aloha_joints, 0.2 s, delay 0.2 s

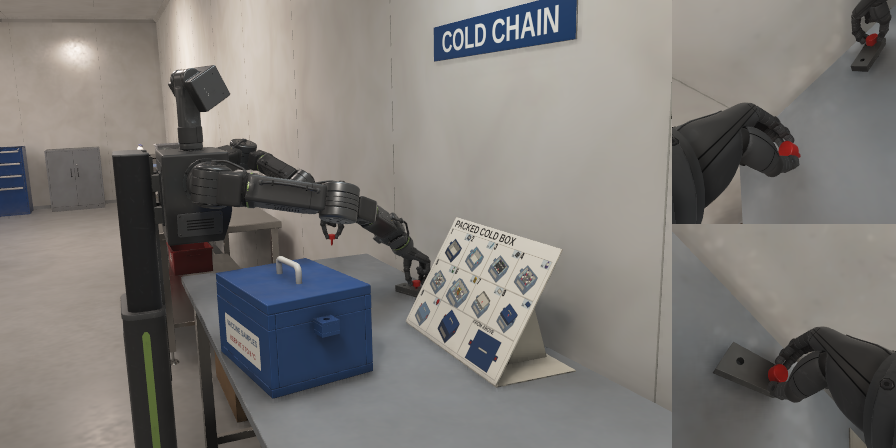R joints 81 21 -108 67 56 -41 59, 665 -92 42, 1 1 -100, 99 15 1, 24, tips 13 20 105, 20 56 106, 5 57 105, -8 34 55, -18 33 50. L joints 101 55 -115 123 48 -63 82, 501 189 146, 0 0 -100, -100 1 0, 16, tips 12 -23 105, 20 -51 106, 4 -53 105, -9 -35 47, -18 -35 43. Torso joints 745. Base. Camera -129 -1741 563, 31 93 -18, 95 -32 -4
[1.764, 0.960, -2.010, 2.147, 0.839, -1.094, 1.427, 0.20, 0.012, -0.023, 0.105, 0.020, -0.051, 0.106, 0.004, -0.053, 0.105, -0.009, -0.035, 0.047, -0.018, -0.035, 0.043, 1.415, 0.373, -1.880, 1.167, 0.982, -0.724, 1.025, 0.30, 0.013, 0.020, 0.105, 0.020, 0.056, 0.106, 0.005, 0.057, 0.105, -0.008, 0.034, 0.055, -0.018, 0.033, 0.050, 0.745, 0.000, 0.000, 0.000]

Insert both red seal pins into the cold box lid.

[1.764, 0.960, -2.010, 2.146, 0.839, -1.093, 1.427, 0.02, 0.015, -0.041, 0.099, 0.018, -0.040, 0.102, 0.004, -0.045, 0.102, -0.009, -0.035, 0.047, -0.018, -0.035, 0.043, 1.415, 0.372, -1.880, 1.166, 0.983, -0.724, 1.024, 0.05, 0.013, 0.021, 0.104, 0.020, 0.052, 0.105, 0.005, 0.051, 0.105, -0.009, 0.034, 0.055, -0.018, 0.033, 0.050, 0.745, 0.000, 0.000, 0.000]
